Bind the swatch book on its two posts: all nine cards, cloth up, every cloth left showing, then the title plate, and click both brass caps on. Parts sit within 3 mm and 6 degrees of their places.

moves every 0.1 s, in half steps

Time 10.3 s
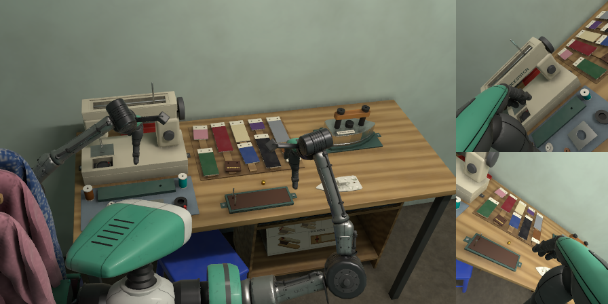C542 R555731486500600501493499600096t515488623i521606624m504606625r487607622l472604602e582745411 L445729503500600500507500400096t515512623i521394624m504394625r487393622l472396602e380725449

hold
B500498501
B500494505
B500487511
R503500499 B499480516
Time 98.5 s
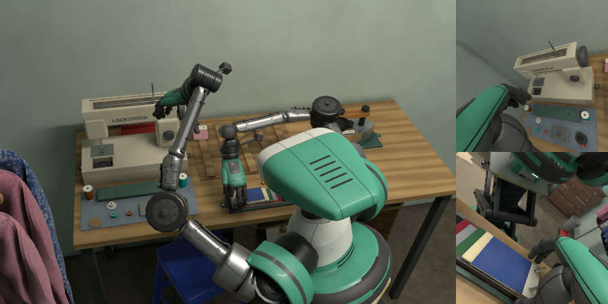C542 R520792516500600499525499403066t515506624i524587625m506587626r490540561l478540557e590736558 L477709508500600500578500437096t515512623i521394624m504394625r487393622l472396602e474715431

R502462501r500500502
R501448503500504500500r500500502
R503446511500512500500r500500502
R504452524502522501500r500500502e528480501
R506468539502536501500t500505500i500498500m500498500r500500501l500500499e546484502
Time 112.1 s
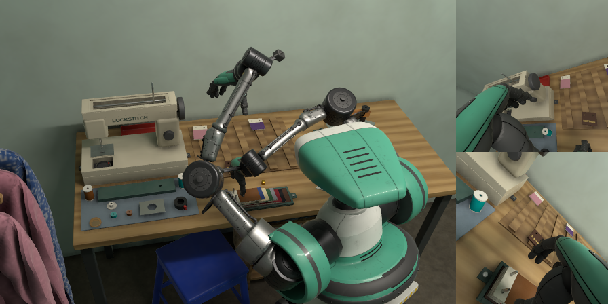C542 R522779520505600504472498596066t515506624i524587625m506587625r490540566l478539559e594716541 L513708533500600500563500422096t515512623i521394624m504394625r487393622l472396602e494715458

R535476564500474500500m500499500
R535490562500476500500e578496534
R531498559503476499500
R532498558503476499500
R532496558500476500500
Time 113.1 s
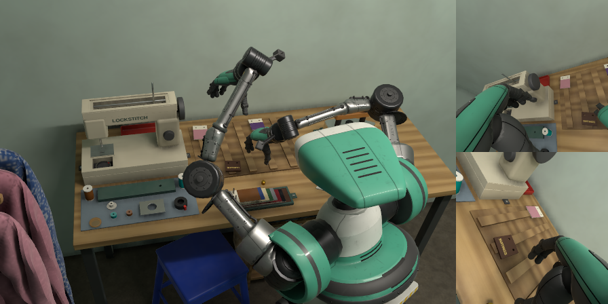C542 R539777553503600507433497574065t515507624i524586625m506587625r490540566l478539560e634720554 L513709533500600500563500422096t515512623i521394624m504394625r487393622l472396602e494715458

R533500561500478500500
R533500561501476498500
R538498571503470499500
R545498580502466501500e569526487
R536498567502474501500
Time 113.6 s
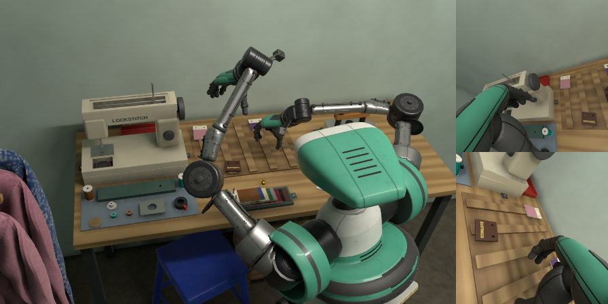C542 R549777571501600509416496555065t515507624i524586625m506587625r490540566l478539560e652728553 L513709533500600500563500422096t515512623i521394624m504394625r487393622l472396602e494715458

R523498543500484500500
R510500518501492498500
hold
hold
R500500500500500500500
hold
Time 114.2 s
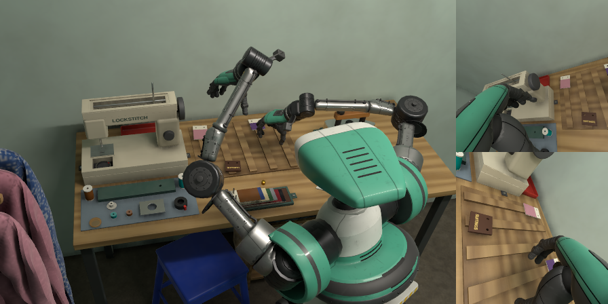C542 R550777575502600510414497550065t515507624i524586625m506587625r490540566l478539560e656729552 L513708533500600500563500422096t515512623i521394624m504394625r487393622l472396602e494715458

hold
B500501501
B504506511
B510517527
B517528545
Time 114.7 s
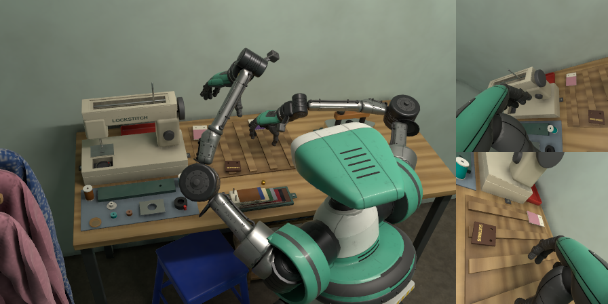C542 R540777572500600509411496546065t515507624i524586625m506587625r490540566l478539560e649729554 L505708528499600500567500425096t515512623i521394624m504394625r487393622l472396602e490715454

B521536556
B522538560
B519534554
B514525541
B508514523
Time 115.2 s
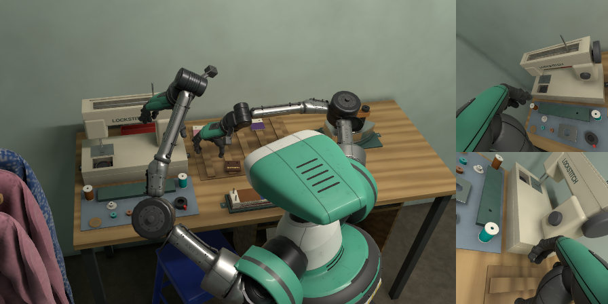C542 R494777552500600510404497529064t515507624i524586625m506587625r490540566l478539560e604729556 L466709502501600500579500439096t515512623i521394624m504394625r487393622l472396602e468715427

hold
hold
hold
hold
hold
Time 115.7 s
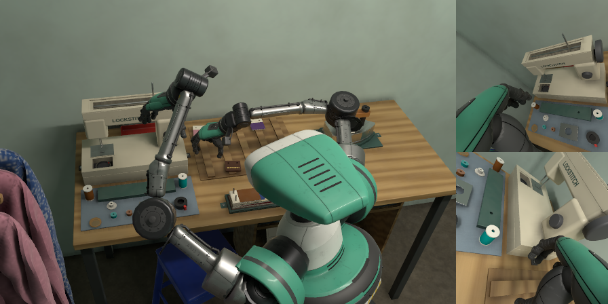C542 R494777552499600510404497528064t515507624i524586625m506587625r490540566l478539560e602729555 L467709503500600500579500439096t515512623i521394624m504394625r487393622l472396602e467715425

R495500516500496500500
R495498539500492500500
R491498572500486500500
R486500595502480501500
R484500594502480501500
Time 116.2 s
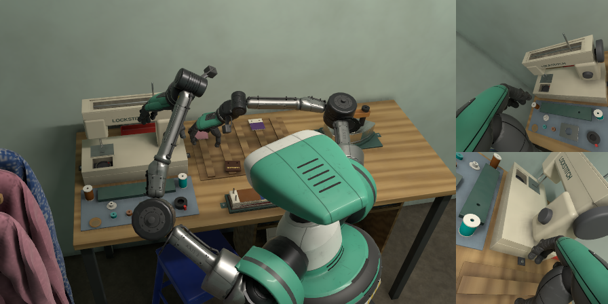C542 R491777568498600510402497517064t515507624i524586625m506587625r490540566l478539560e601731556 L467708502500600500579500439096t515512623i521394624m504394625r487393622l472396602e467715425

R486500579502482501500
R488498568502484501500
R489498566502486501500
R489500566500486500500e467502501
R489504564500486500500
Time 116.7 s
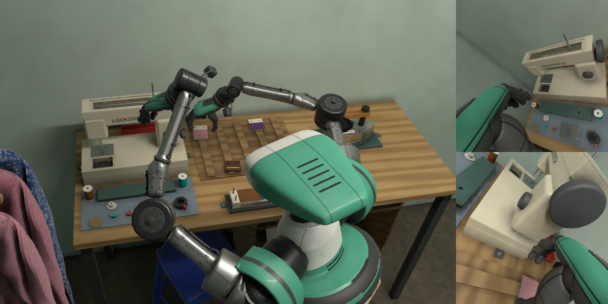C542 R488777587497600509400497503064t515507624i524586625m506587625r490540566l478539560e593733556 L467708502500600500579500439096t515512623i521394624m504394625r487393622l472396602e467715425

R489504564503486499500
R489506566503486499500
R489514575502486501500
R488528577502484501500
R491532560503488499500
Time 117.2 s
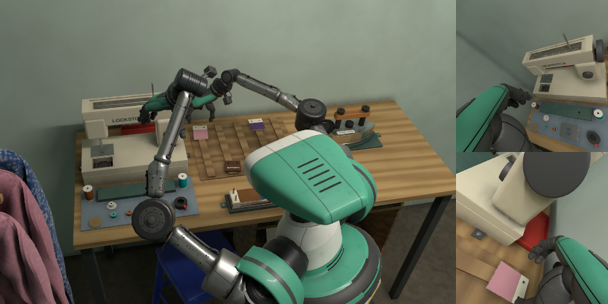C542 R484781605496599509401497489064t515507624i524586625m506587625r490540566l478539560e578737555 L467709502500600500580500439096t515512623i521394624m504394625r487393622l472396602e467715425

R494524536503492499500
R499510516
R502502504
hold
hold
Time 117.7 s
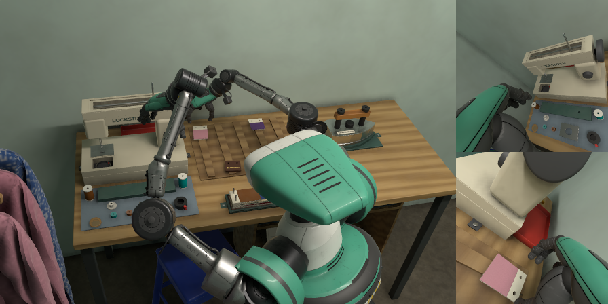C542 R484784608496599510401497487064t515507624i524586625m506587625r490540566l478539560e571740553 L467708502500600500579500439096t515512623i521394624m504394625r487393622l472396602e467715425

hold
hold
R502496501
hold
R502498501
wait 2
R500498500
R500504500
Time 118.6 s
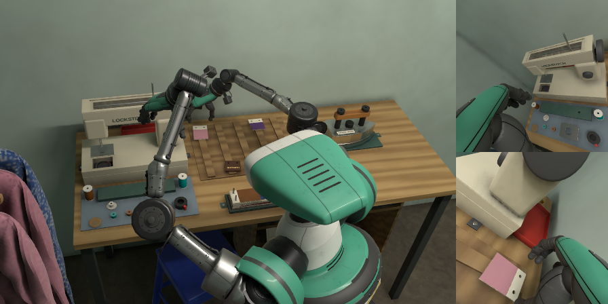C542 R484784608496599510401498487064t515507624i524586625m506587625r490540566l478539560e571740553 L467709502500600500579500439096t515512623i521394624m504394625r487393622l472396602e467715425

R501516498
R501532498500502500500
R501544498
R500544500
R500534500
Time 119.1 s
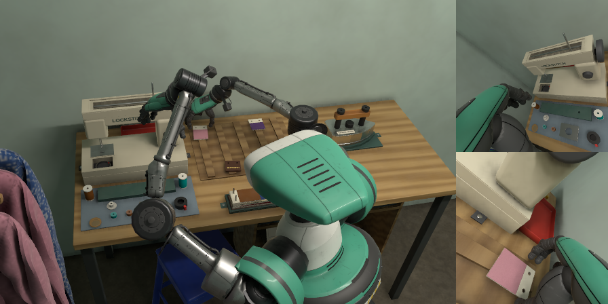C542 R484791608496599510401498488064t515507624i524586625m506587625r490540566l478539560e572743554 L467709502500600500579500439096t515512623i521394624m504394625r487393622l472396602e467715425

R500520500
R501512498
hold
hold
Rt500503500i500497500m500497500
Rt500509500i500491500m500492500
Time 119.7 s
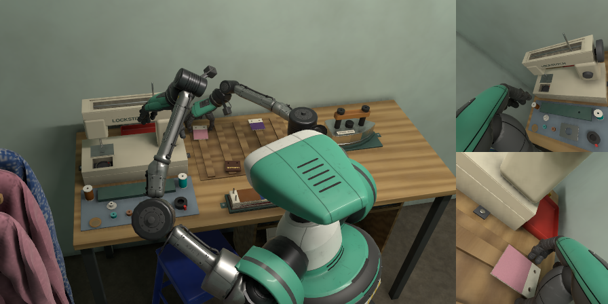C542 R484796608496599510401497488063t515507624i524585625m506586625r490540566l478539560e572745554 L467709502500600500579500439096t515512623i521394624m504394625r487393622l472396602e467715425

Rt500512500i500488500m500488500
Rt500503500i500498500m500499500
Rt500509499i499498500m500499499r500500498l501501498
Rt501516498i499495499m500496498r500500497
Rt501516498i499492499m500493498l501500497
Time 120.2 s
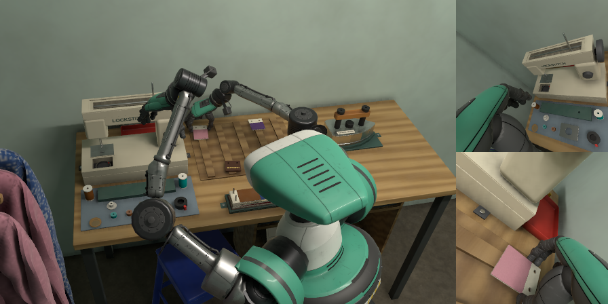C542 R484795608496599510401497488052t515514624i524581625m507581625r490541564l479540558e572745554 L467709502500600500579500439096t515512623i521394624m504394625r487393622l472396602e467715425

Rt501516498i499489499m500491499r500500497l500500498
Rt501516498r500500497l500500498
Rt501517498r500500497l500500498
Rr500500497l501501498
hold
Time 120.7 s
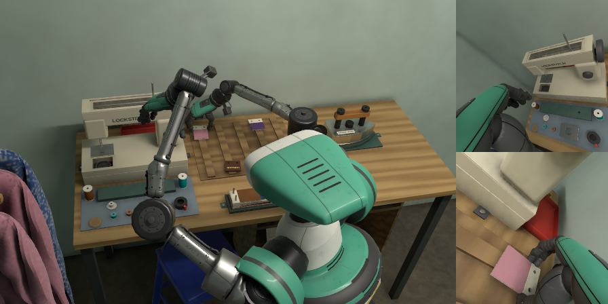C542 R484795608496599510401497488051t515514624i524579625m507580625r490540559l479540554e572745554 L467709502500600500579500439096t515512623i521394624m504394625r487393622l472396602e467715425

R500494500r500501497l500501498
R500488500
R500478500e500484500
R501470498t502518498i500491499r499501499l500501498
R501464498
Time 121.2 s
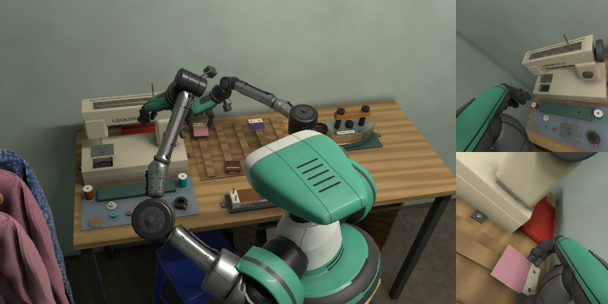C542 R484791608496599510401497488051t515514624i524579625m507580625r490542557l478541551e572742554 L467709502500600500579500439096t515512623i521394624m504394625r487393622l472396602e467715425

R501466498
R500472500i499491499m499492498r500501499
R500482500
R500492500
hold
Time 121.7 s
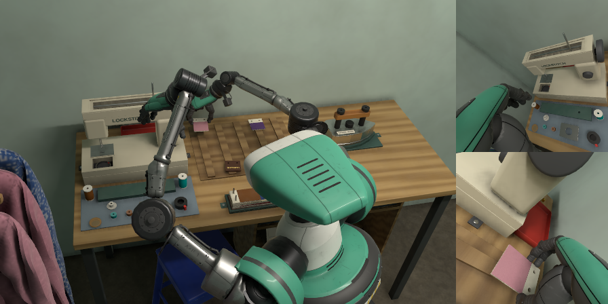C542 R484786608496599510401498488051t515514625i524579625m506579625r490543556l478542551e572740554 L467709502500600500579500439096t515512623i521394624m504394625r487393622l472396602e467715425

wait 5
R499500497
hold
hold
hold
R502506501
R502514501
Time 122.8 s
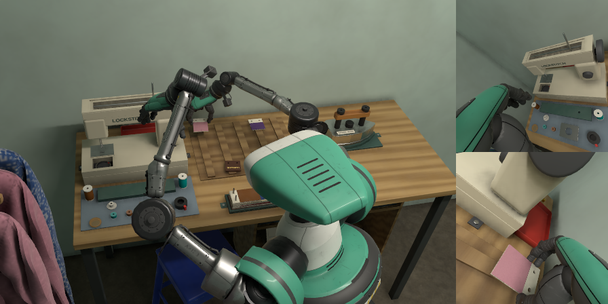C542 R484786608496599510401498488051t515514625i524579625m506579625r490543556l478542551e572740554 L467708502500600500579500439096t515512623i521394624m504394625r487393622l472396602e467715425

R500526500
R501532498
R501532498
R500526500
R500516500
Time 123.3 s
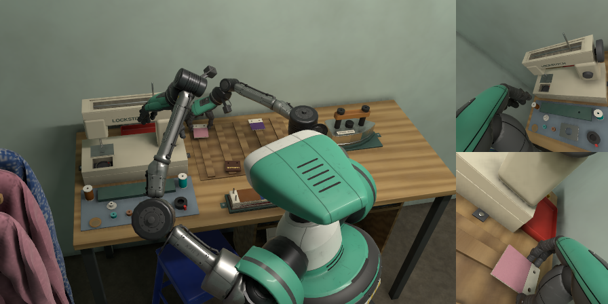C542 R484794608496599510401498488051t515514625i524579625m506579625r490543556l478542551e572744554 L467709502500600500579500439096t515512623i521394624m504394625r487393622l472396602e467715425

R500510500t501513498i499493499m500495499
Rt500504500i500498500m500498500
Rt500499500i500501500m500501500
Rt500499500i500501500m500501500
Rt500499500i500502500m500502500
Rt500498500i500502500m500502500
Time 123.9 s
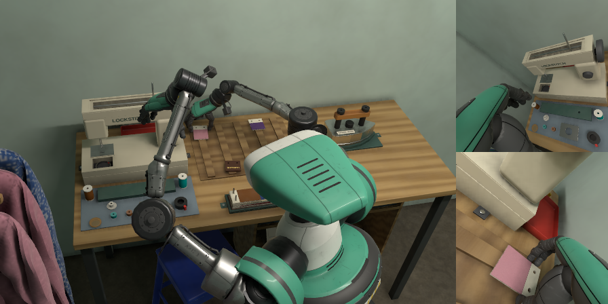C542 R484795608496599510401498488055t515511625i524581625m506581625r490543556l478542551e572745554 L467709502500600500579500439096t515512623i521394624m504394625r487393622l472396602e467715425

Rt500495500i500505500m500505500r500499501l500499501
Ri500505500m500505500r500497503
Rr500498506l500499504
Rt500499500l500499503
Rl501499506
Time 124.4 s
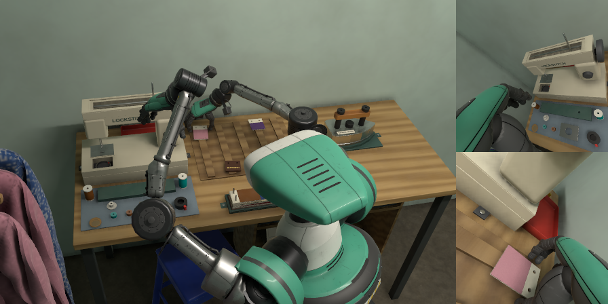C542 R484795608496599510401497488065t515507625i524587625m506587625r490540561l478540554e572745554 L467709502500600500579500439096t515512623i521394624m504394625r487393622l472396602e467715425

Rr500500502
Rr500500502l501499504
Rr500500502l500500502
Rr500500502l500500501
Rr500500502
R501502498
R501504498t500502500i500497500m500497500
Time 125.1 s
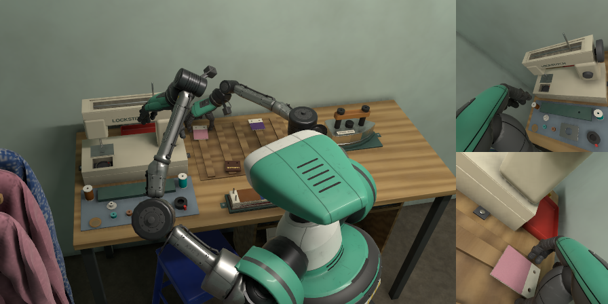C542 R484795608496599510401497488065t515506625i524587625m506587625r490540566l479539559e572745554 L467709502500600500579500439096t515512623i521394624m504394625r487393622l472396602e467715425

R500502500t500508500i500492500m500492500
Rt500511500i500488500m500488500
Rt500511500i500494500m500495500
Rt500500499i499500500m500500499
Rt501507499i499498499m500498499r500500499l500500499
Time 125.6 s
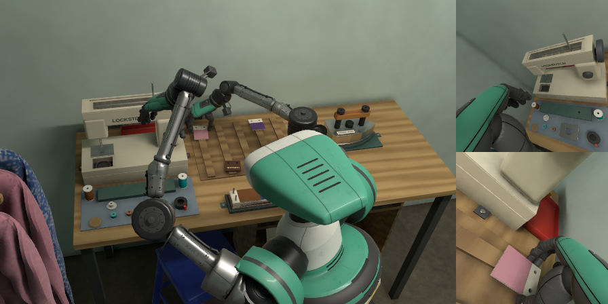C542 R484796608496599510401498488053t515512625i524580626m506580625r490540566l479539559e572745554 L467709502500600500579500439096t515512623i521394624m504394625r487393622l472396602e467715425

Rt501513498i499494499m500493498r500500497l501500497
Rt501517498i500492499m500492499
Rr500500497l501501497
Rt501517498i499490499m500491498r500500497
Rl500500498
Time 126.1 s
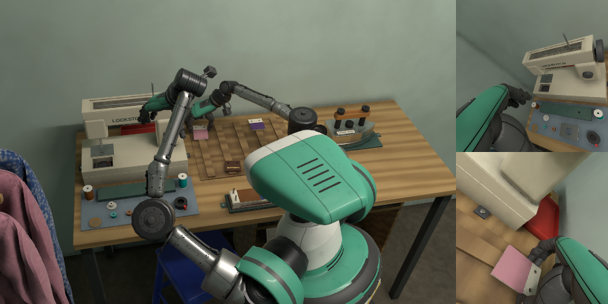C542 R484796608496599510401497488051t515513624i524579625m507579625r490540562l479540555e572745554 L467709502500600500579500439096t515512623i521394624m504394625r487393622l472396602e467715425

Rr500500497l500500498
hold
Ri500491499r500501497l500501498
R501494498
R502486497
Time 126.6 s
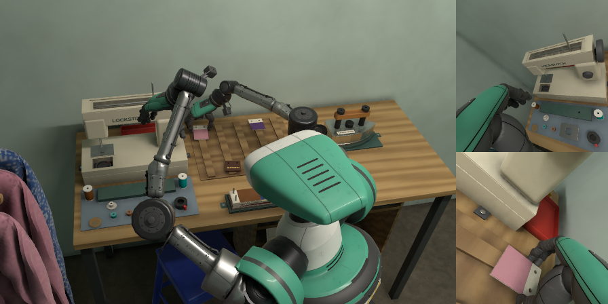C542 R484795608496599510401498488051t515513624i524579625m507579625r490541558l479541552e572745554 L467709502500600500579500439096t515512623i521394624m504394625r487393622l472396602e467715425

R504472486500492500500m499492499r500501499l500501498
R509462470500484500500
R518454448500472500500e539476513
R523450429500460500500r499501499e546474510
R528452414498450499500
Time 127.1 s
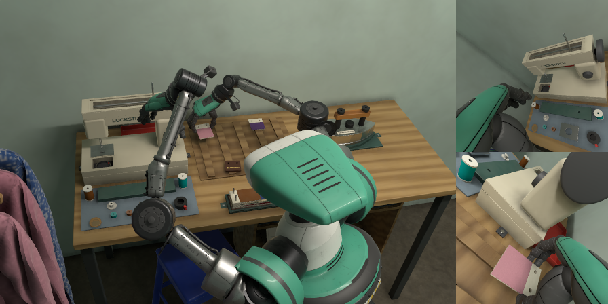C542 R488785596494599510406498465051t515513624i524579625m506579625r490542556l478542551e580740556 L467708502500600500579500439096t515512623i521394624m504394625r487393622l472396602e467715425

R531454404498446499500
R533466401498444499500
R533476401498442499500
R531488401497442498500e518496502
R531498401498444496500
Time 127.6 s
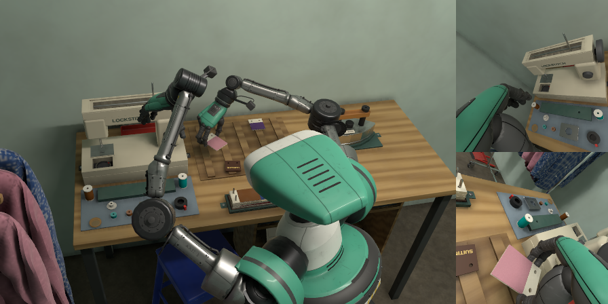C542 R496778570491599506435499424051t515513624i524579625m506579625r490542556l478542551e589738557 L467709502500600500579500439096t515512623i521394624m504394625r487393622l472396602e467715425

R531502401499444497500
R532502400498444499500
R533502401497444498500
R532502402497444498500e496498500
R531504401498442499500e491496499
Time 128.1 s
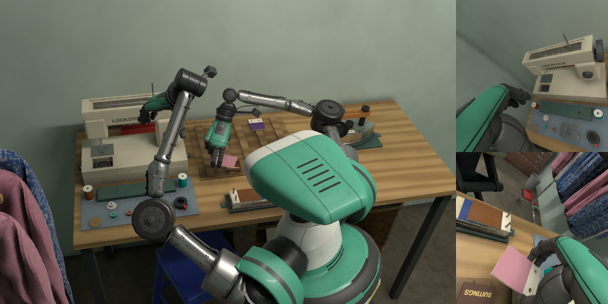C542 R504779544490600501480499402051t515513624i524579625m506579625r490542556l478542551e592739557 L467708502500600500579500439096t515512623i521394624m504394625r487393622l472396602e467715425

R531502401499444497500e487498499
R528504409499448497500e484502499
R524502423498456499500e479500499
R517502442498468499500
R510500464498480499500
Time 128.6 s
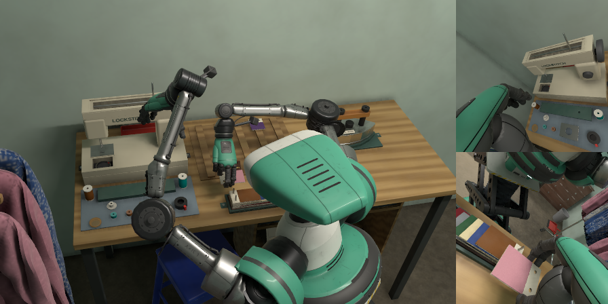C542 R511779525491600498519500402051t515513624i524579625m506579625r490542556l478542551e588739557 L467709502500600500579500439096t515512623i521394624m504394625r487393622l472396602e467715425

R506500483498490499500
R503500495498496499500
hold
R500500500
R501500498
R508500491
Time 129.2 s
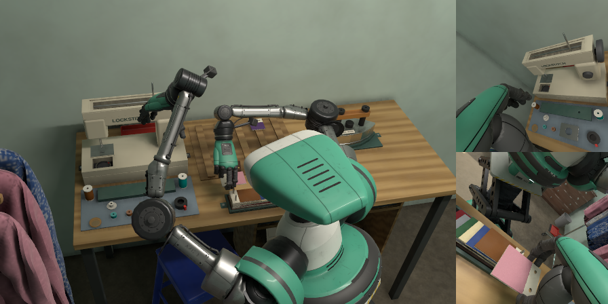C542 R511780523492600497522499402051t515513624i524579625m506579625r490542556l478542551e588739557 L467709502500600500579500439096t515512623i521394624m504394625r487393622l472396602e467715425

R518504483
R531506472499500502500
R537508467498500503500
R535508470
R525506478
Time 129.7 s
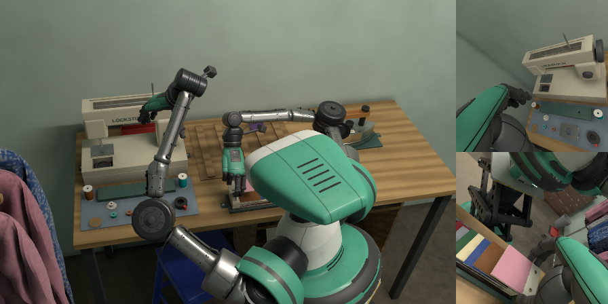C542 R518782517490599496522499402051t515513624i524579625m506579625r490542556l478542551e595741557 L467708502500600500579500439096t515512623i521394624m504394625r487393622l472396602e467715425

R512506489
R503506495
R500508500
R500508500
R500508500
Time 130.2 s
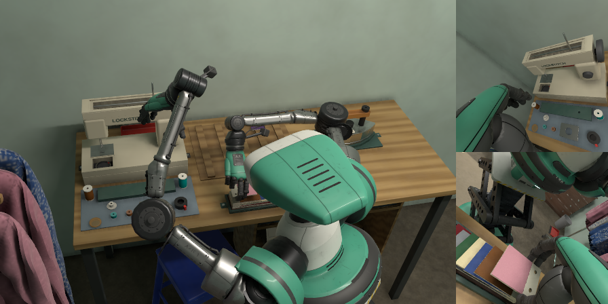C542 R520784515491599496522498402051t515513624i524579625m506579625r490542556l478542551e596741557 L467709502500600500579500439096t515512623i521394624m504394625r487393622l472396602e467715425

R500508500
R500508500e504494500
R500506500
R500504500
hold
